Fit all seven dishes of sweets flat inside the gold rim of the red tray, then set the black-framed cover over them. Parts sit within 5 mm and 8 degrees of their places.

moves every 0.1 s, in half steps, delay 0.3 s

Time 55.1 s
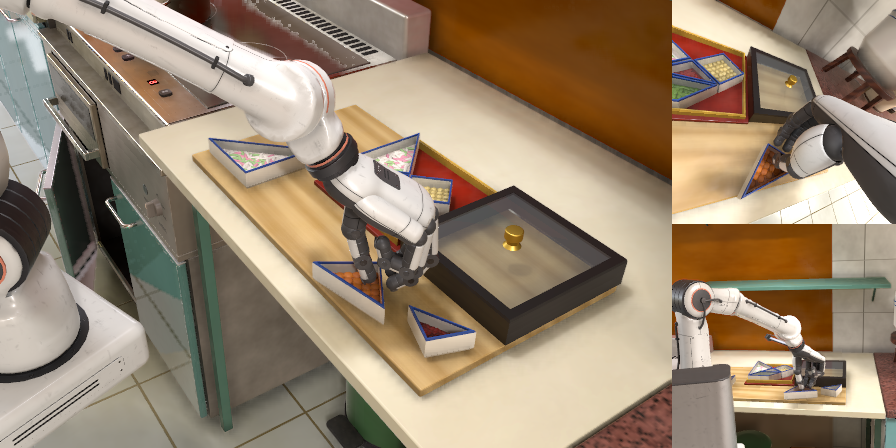C537 R518664445493600500600507501012t521550677i534583678m509583678r486557594l470556584e395555438

hold
Rt500506500i500496501m500494500
hold
Rt500507500i500495500m500494500
Rt500507499i500493499m500499499
Rt501510496i499494498m499494497r500500498l500500499
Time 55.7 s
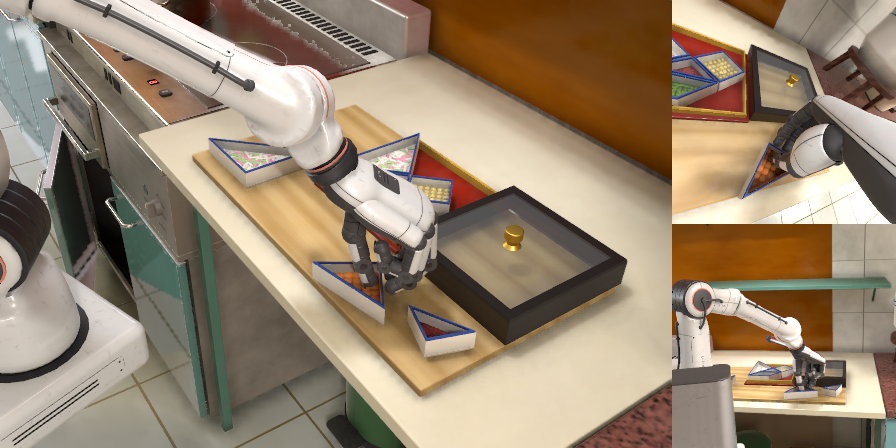C537 R517664445493600500600507501004t521554677i534580679m509579679r486557594l470556584e395555438

Rt502520492i497490496m499490495r500500496l501500496
Rt503528488i496487494m499486493r500500496
Rr500500496l501501496
R499496502i497487495r500500496l501501496
R499488502500502500500r500500496
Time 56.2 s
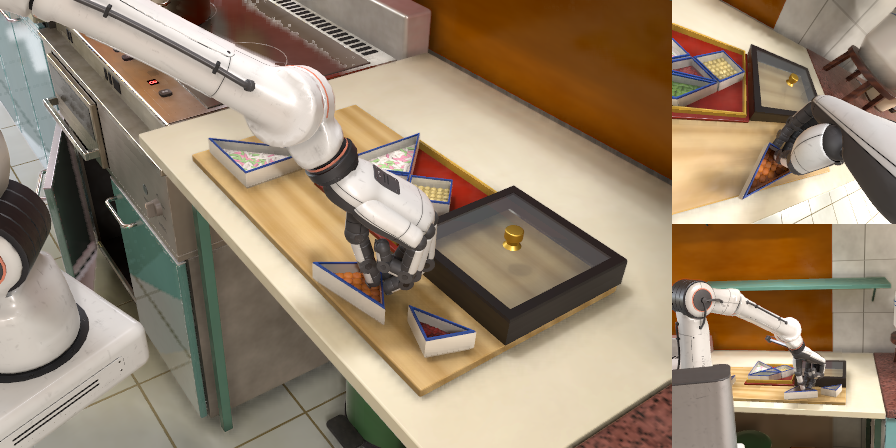C537 R517665445493600500600507501000t521557676i533577678m509577678r486557590l470556581e395555438

R500476504500508500500m498487494r499501496l500501497
R501464507500516500500r499501496l500501497
R502456512500524500500
R501456513500530500500r500501497l500501497
R500458515500536500500
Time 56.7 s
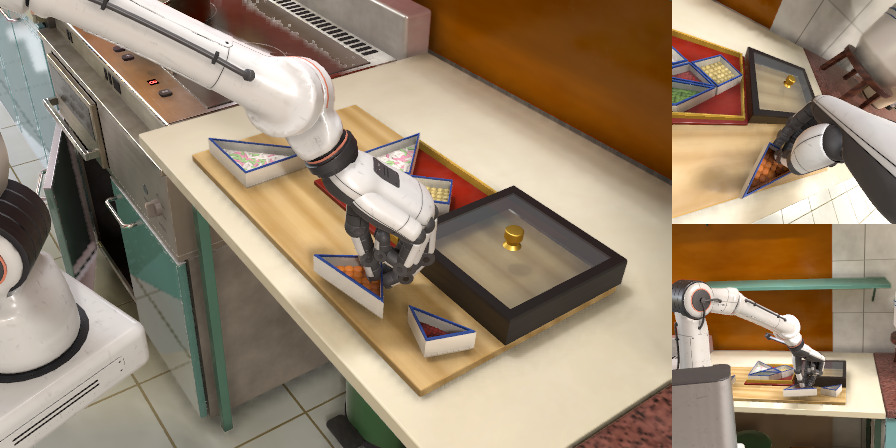C537 R518660446493600501600507495000t521558676i533577678m508576678r486557584l470558576e393555438

R500464515499538502500
R502474516499536502500r499502498l500501499
R502488516499536502500
R502498516499536502500
R502500516499536502500r500502499
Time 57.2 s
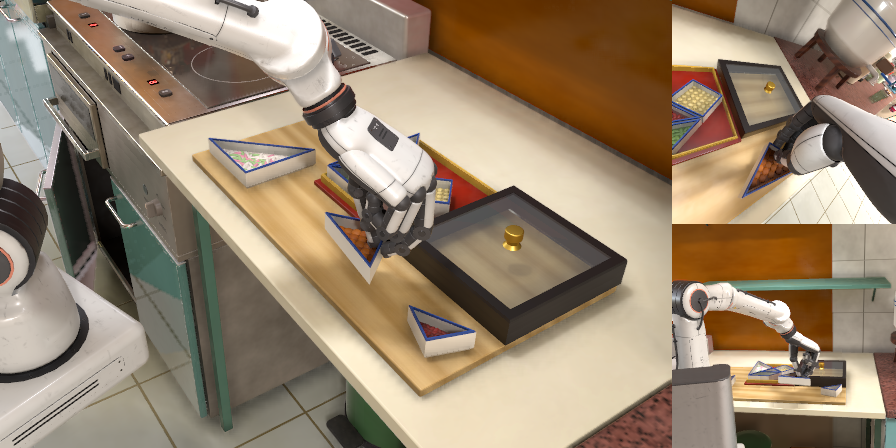C537 R518650450494600504593507463000t521558676i533577678m508576678r486559581l469559573e391555438

R502498516498536499500
R500500515498536499500
R501500518499536502500
R501500518501536503500
R502500516501536503500
